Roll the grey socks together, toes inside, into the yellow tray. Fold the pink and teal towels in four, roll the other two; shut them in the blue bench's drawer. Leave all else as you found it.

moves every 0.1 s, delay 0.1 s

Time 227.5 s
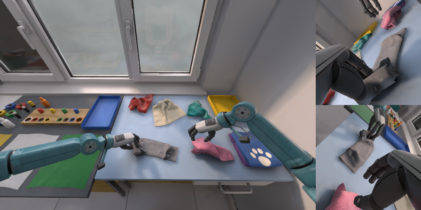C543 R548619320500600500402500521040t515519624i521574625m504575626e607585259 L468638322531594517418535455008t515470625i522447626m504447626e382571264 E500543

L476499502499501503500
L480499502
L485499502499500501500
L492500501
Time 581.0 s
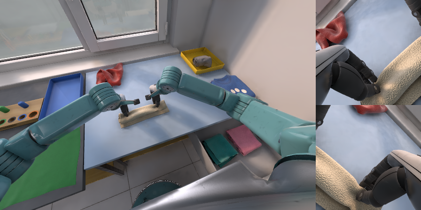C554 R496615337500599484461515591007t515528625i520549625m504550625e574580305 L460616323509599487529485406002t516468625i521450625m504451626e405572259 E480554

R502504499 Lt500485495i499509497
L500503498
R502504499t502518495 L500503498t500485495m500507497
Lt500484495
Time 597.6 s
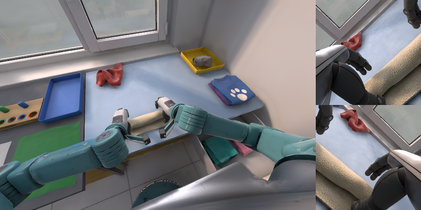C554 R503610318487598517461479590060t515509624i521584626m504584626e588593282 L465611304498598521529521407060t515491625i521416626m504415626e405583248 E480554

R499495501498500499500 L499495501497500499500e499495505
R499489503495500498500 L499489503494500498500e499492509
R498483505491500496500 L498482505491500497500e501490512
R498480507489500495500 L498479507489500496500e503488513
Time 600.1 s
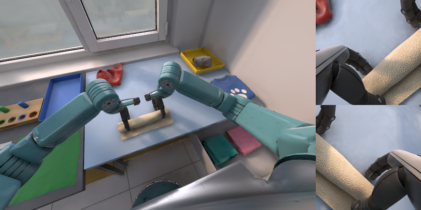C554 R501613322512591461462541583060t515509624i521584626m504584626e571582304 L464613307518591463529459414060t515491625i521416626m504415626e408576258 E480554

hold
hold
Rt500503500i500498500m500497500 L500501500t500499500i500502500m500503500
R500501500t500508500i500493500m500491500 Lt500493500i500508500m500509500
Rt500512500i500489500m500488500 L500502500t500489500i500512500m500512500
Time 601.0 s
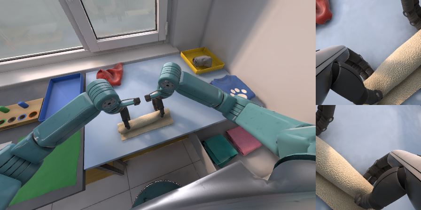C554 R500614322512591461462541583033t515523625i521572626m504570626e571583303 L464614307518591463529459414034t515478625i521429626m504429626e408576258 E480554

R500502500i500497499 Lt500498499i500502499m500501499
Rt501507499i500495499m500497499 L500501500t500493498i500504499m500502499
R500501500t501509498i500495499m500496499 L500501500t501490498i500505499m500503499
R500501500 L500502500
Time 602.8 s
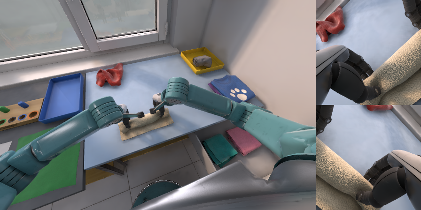C554 R500615323500599485460514590021t515528625i521564625m504564625e579585299 L464615308509599488531486406021t516472624i521435625m504436626e406579254 E480554

R501501498515500507500 L500501499516501506500
R501501498515501507500 L500501499516500506500
R501501498515501506500 L500501499516500505500e497504494
R501501499515501506500 L500501499515501505500
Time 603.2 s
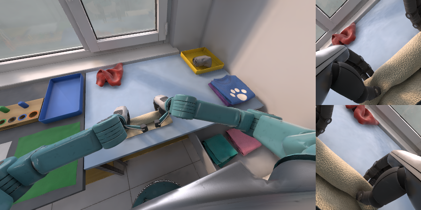C554 R500615323490599507460489591021t515528625i521564625m504564625e585587293 L464615309501599512531511406021t516472624i521435625m504436626e405581251 E480554

R501501499516500507500 L500502499515501505500
R501501499516500507500e514503485 L500502499516500505500
R501501498515501506500 L499502499516500505500
R501502499515501506500 L499502499516500506500
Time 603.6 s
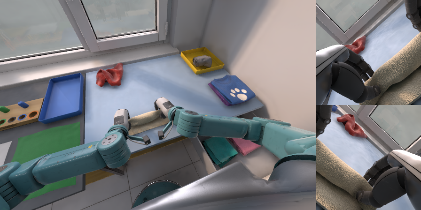C554 R500614323481594529462466586020t516529624i521564625m504564625e591589287 L464614309495594534529534410020t516471624i521435625m504436626e404583248 E480554

R501502499514500506500 L499502499514500505500e501504495
R501502499511500505500 L500503500511500504500
R500502500507500503500 L499503501507500503500
hold
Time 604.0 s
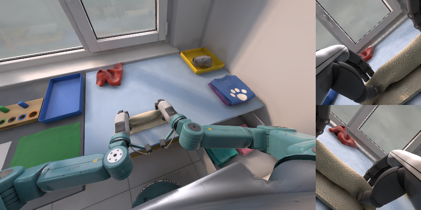C554 R500613322474585545466448579019t516530624i521564625m504564625e594590280 L464614309490586551526552418019t516470624i521435625m504436626e404585246 E480554

L499502501501500500500
hold
hold
R500500503495501498500 L497501502494500499500
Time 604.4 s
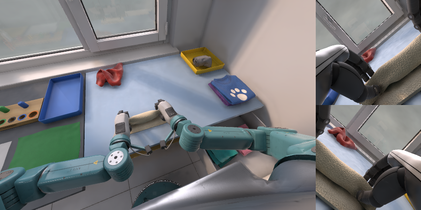C554 R500613323474585546466447578019t516530624i521564625m504564625e595591280 L464613309490585552525553419019t516469624i521435625m504436626e404585245 E480554

R499498505490501495500t499494500i500504501m500505501 L495499503489500497500t499507501i500496501m500495500
R499498505487500494500t499486500i500513501m500513501 L495498504486500496500t499515501i500488501m500487500
R499498504487500494500t499482500i500518500m500518500 L496499503486500496500t499519501i500483501m500485500e497491507
R499499503487500495500t500484500m500514500 L498500502487500496500t499516500i500486500m500486500e498491508
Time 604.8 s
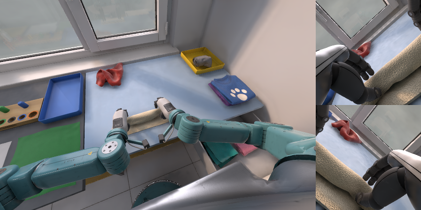C554 R500613323479592534464461585035t515522624i521572626m504572626e592590283 L463613310494592539527539412035t516478625i521427626m504427626e403583246 E480554

R499500502487500495500t500489500m500508500 L499500502487500496500t500512499
R499501502487500494500t500496500e490494516 L500500502486500496500t500504499
R499501502487500494500t500499500 L499500503487500496500
R499501502487500495500t500501500 L499501503487500496500
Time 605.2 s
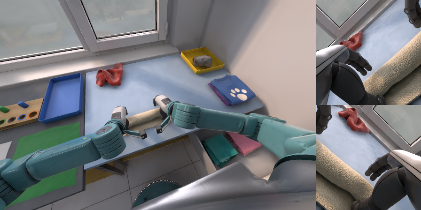C554 R500613324487598516462480590059t515509624i521583625m504583626e588588290 L462614310499598520529519406059t515491624i521417626m504417626e402580249 E480554

R499500502487500495500 L500501502487500496500t500499501
R499500503487500494500t500501500 L500500502487500496500
R499501503487500494500 L499500502487500496500
R499501502488500495500 L499501502486500496500
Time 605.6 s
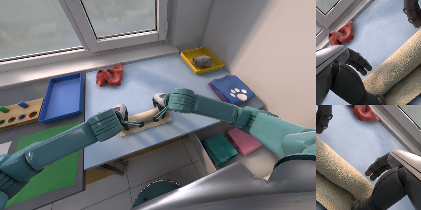C554 R500614324494600499461498592058t515510624i521583625m504583626e583586295 L462614310504600503530502405059t515490625i521417626m504417626e403578252 E480554

R499500502488500495500 L499501502486500496500
R499501502487500495500 L499501502487500496500
R500501502488500495500 L499501502488500496500
R500500501493500497500 L500501502492500497500
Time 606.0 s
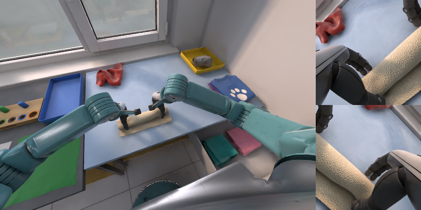C554 R500614324503598479462521590058t515510624i521583625m504583626e577585299 L462614310511598481529479407058t515490625i521417626m504417626e405577254 E480554

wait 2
R500500500500500500500
hold
Rt500506500i500494500m500494500 Lt500496500i500505500m500506500
R500501500t500512500i500488500m500489500 Lt500490500i500511500m500512500
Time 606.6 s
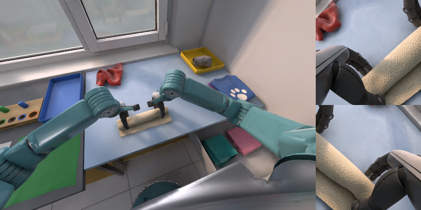C554 R500614324505597474462525589058t515510624i521583625m504583626e575585300 L462614310513596476528474408058t515490625i521417626m504417626e405576255 E480554

Rt500512500i500488500m500488500 Lt500489500i500511500m500513500
Rt500511500i500488500m500487500 Lt500489500i500513500m500513500
Rt500510500i500489500m500487500 Lt500489500i500513500m500513500
Rt500510500i500490500m500492500 Lt500489499m500506499
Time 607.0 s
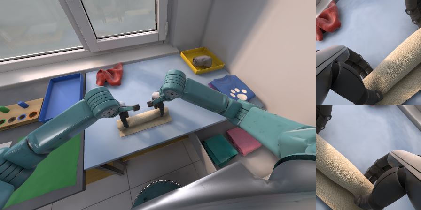C554 R500614324505597475462525589032t515522624i521570625m504570626e575585300 L462614310513596476528474408034t515479625i521429626m504431626e405576255 E480554

Rt500509500i500495500m500494499 Li500507499m500506499
Rt500504500i500496500
Ri500499500m500499500 Lt500496500
Rt500505498i500496499m500497499 Lt500496500
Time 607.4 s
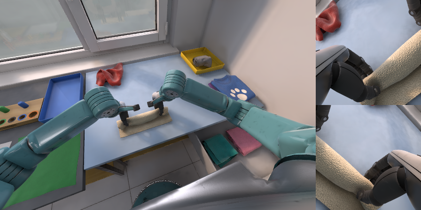C554 R500614324505597475462525589016t515530625i521562626m504561625e575585300 L462614310513596476528474408016t515470624i521439625m504439625e405576255 E480554

Rt501510497i500493498m500496499 Lt500497499i500502499
Rt501512496i500492497m500495498 Lt500493498i499506499m500503499
Ri500493498 Lt501489497i499508498m500505499
Lt501489497
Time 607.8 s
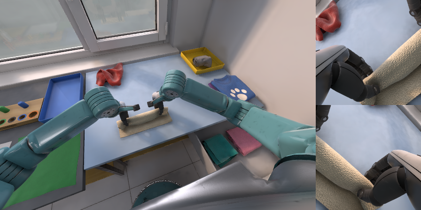C554 R500614324505597475462525589010t516533624i521558625m504559625e575585300 L462614310513596476528474408013t515468624i521441625m504440625e405576255 E480554

Rt500509498 Lm500504499
L500501500i500506498
R500501500
Lt501492498i500505499
R500501500 L500501500
R500501500t500507498 L500502500t501493498i500504499
Ri500496499
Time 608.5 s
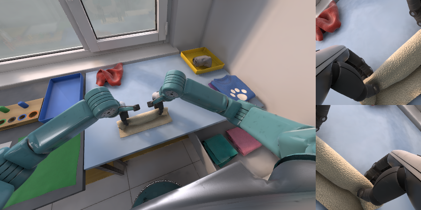C554 R500615324505597475462525589010t516534624i521558625m504559625e575585300 L462615310513596477528474408011t515468624i521443625m504441625e405576255 E480554

R500501500t500506498m500497500 Lt501495499i500503499m500503499
R500501500 L500502499t500495499i499502499m500502499
R500502500 Lt500496499
Rt500506499
Rt499505499i499497499m501498499 L499502500
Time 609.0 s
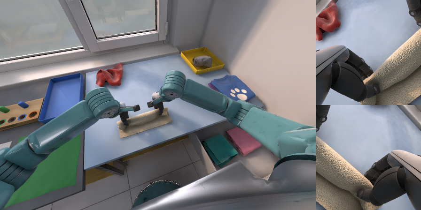C554 R500615324504597475462525589010t516533624i522558625m504558625e575585300 L462615310513596476528474408012t515469624i521442625m504441625e405577255 E480554

R500501500 Lt501494498
Rt499504499i500498499 Lt501493498i500504499m500503499
Rt499503499 L500502500t501492498i500505499
R500501500i500498500m500499500 Lt501490498i500506498m500504499
hold
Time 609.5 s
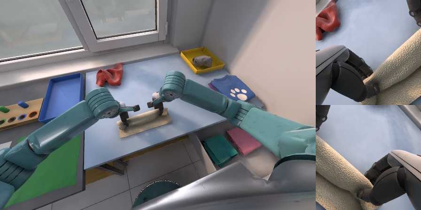C554 R500615324505597474462525589011t516532624i521559625m505558625e575585300 L462616310513596477528474408012t515468624i521442625m504441625e405577255 E480554

R500501500t499505499i500497499m500498499 Lt501491498
R500501500t499504499 Lt500492498i500504499m500503499
Ri500498499m500498499 Lt500494499i500503499m500502499
Rt499503499 Lt500495499
Rt499505499i499497499 L500502500501500501500t500496499i500502499
R500501501503500501500 L499502500504500502500t500497499
R499500502507500503500t500506499i500496499m500498499 L499501501507500502500i500502500e495499497
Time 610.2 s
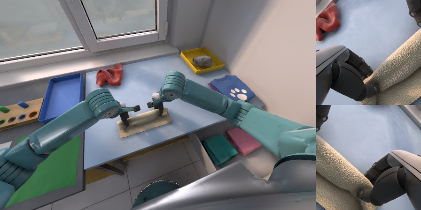C554 R500616324504597475462525589011t516532624i521559625m504558625e575585300 L462616310512597478529475407012t515469625i521442625m504441626e406577255 E480554

R499500503512500505500 L498501503511500503500t500496499
R499501505515500506500t500505499 L498501504515500505500t500493499i499504499
R499501505516500507500t499504499i500497499 L498502504517500506500
R499501505516500507500t499503499m500498499e515502490 L497502505518500505500t500494499
